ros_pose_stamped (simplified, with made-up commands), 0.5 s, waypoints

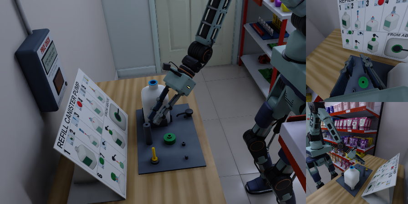R 654 135 159, 69 36 -62, 46 -89 0, 27. Camera 716 903 804, -6 -80 -60, -98 15 -10
pose: {position: {x: 0.6538, y: 0.1354, z: 0.1593}, orientation: {x: -0.875, y: -0.212, z: -0.422, w: 0.104}}
gripper: {position: 0.0267}

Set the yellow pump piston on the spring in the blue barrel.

pose: {position: {x: 0.6640, y: 0.1955, z: 0.1149}, orientation: {x: -0.862, y: -0.253, z: -0.422, w: 0.123}}
